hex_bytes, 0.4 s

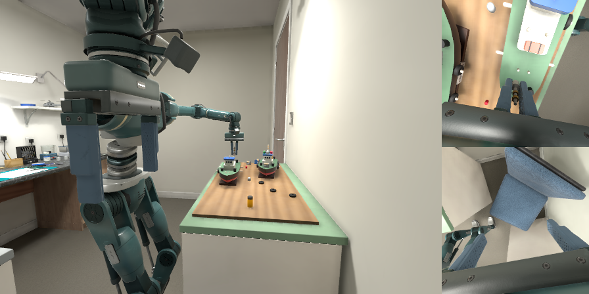R -117 65 244, 0 100 0, -13 0 -99, 110. L 80 190 1171, 1 100 0, -99 1 14, 13. Base. Camera 330, 0 13 99, 100 0 0

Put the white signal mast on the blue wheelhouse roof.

800800800800800800000C1B8896BB800800800FFF800800800
